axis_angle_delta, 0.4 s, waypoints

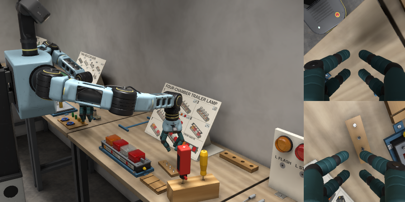R 558 -290 968, 1 0 -100, -93 38 -1, 16, tips 19 -16 131, 19 16 131, -19 16 131, -19 -16 131. L 330 208 971, 0 0 -100, 52 85 0, 13, tips 18 14 131, 19 -15 131, -19 -14 131, -19 15 131. Base. Camera -172 -1481 1666, 44 83 -33, 88 -47 -1

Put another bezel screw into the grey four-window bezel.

right position: 0.2 -0.3 -0.2; rotation: 0.82 0.57 -0.02 0.2; gripper: 1.6; thumb: 0.0 0.0 0.0; index: 0.0 -0.1 -0.1; middle: 0.0 0.0 -0.1; ring: 0.0 0.0 0.0
left position: 0.2 -0.3 0.0; rotation: 0.84 0.54 0.05 0.1; gripper: 1.3; thumb: 0.0 0.1 0.0; index: 0.0 0.0 0.0; middle: 0.0 0.0 0.0; ring: 0.0 -0.1 0.0
base: -1.5 2.2 0.0
